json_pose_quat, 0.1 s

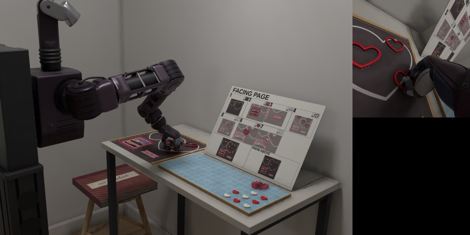R 521 -57 10, 1 -1 -100, 68 -73 2, 4, tips 14 27 91, 15 51 92, 5 36 62, -8 34 55, -18 33 50. Base. Camera -481 -1122 564, 67 69 -27, 72 -69 1
{"arm": {"position": [0.521, -0.057, 0.010], "rotation": [0.009, 0.930, 0.368, 0.003], "gripper": 0.004, "thumb": [0.014, 0.027, 0.091], "index": [0.015, 0.051, 0.092], "middle": [0.005, 0.036, 0.062], "ring": [-0.008, 0.034, 0.055], "little": [-0.018, 0.033, 0.050]}, "base": [0.000, 0.000, 0.000]}

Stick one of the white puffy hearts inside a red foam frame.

{"arm": {"position": [0.521, -0.057, 0.007], "gripper": 0.003, "thumb": [0.014, 0.024, 0.091], "index": [0.016, 0.046, 0.092]}}
